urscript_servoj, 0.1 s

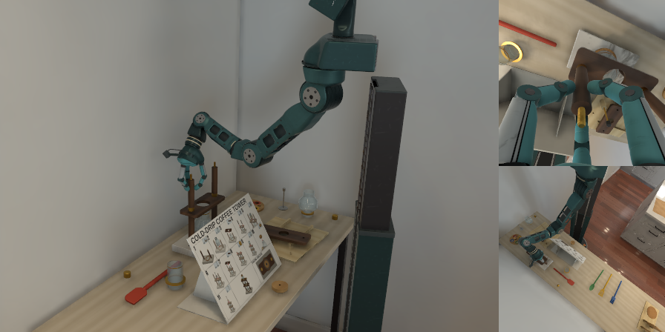R joints 32 38 72 42 -107 100, 536 -199 281, 0 0 -100, -48 -88 0, 21, tips 0 -19 151, 15 9 151, -17 10 152. Torso joints 811. Base. Camera 82 1689 1094, 12 -93 -35, -99 -14 3
servoj([0.5540, 0.6605, 1.2552, 0.7342, -1.8650, 1.7523])
rq_move(219)
set_thumb([0.000, -0.019, 0.151])
set_index([0.015, 0.009, 0.151])
set_middle([-0.017, 0.010, 0.152])
set_torso([0.811])
set_base([0.000, 0.000, 0.0000])

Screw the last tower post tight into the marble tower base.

servoj([0.5397, 0.5619, 1.4390, 0.6271, -1.6505, 2.1538])
rq_move(247)
set_thumb([0.000, -0.009, 0.147])
set_index([0.002, 0.001, 0.144])
set_middle([-0.001, 0.000, 0.144])
